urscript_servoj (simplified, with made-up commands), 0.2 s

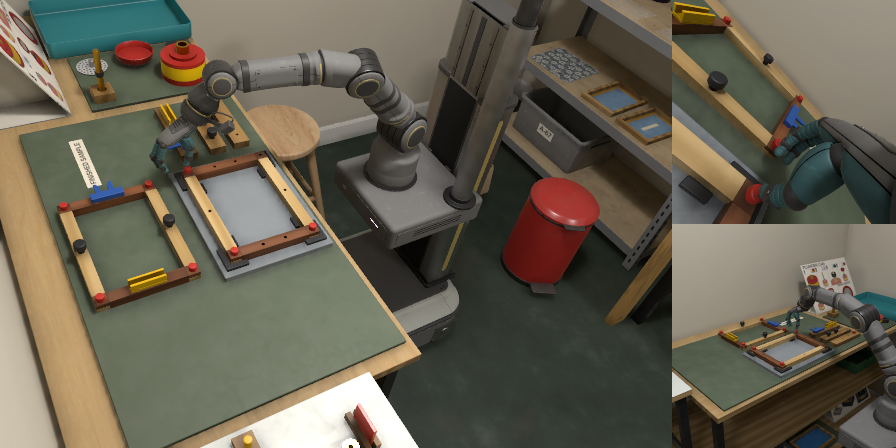R joints -10 33 -27 64 22 50 -13, 640 -42 73, 0 0 -100, 100 -6 0, 34, tips 13 16 104, 20 62 105, 5 62 105. Torso joints 328. Base. Camera 960 970 985, -43 -56 -71, -86 50 13
servoj([-0.1818, 0.5822, -0.4656, 1.1149, 0.3887, 0.8660, -0.2260])
rq_move(149)
set_thumb([0.013, 0.016, 0.104])
set_index([0.020, 0.062, 0.105])
set_middle([0.005, 0.062, 0.105])
set_torso([0.328])
set_base([0.000, 0.000, 0.0000])

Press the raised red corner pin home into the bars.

servoj([-0.1849, 0.5846, -0.4591, 1.1543, 0.3928, 0.8255, -0.2351])
rq_move(148)
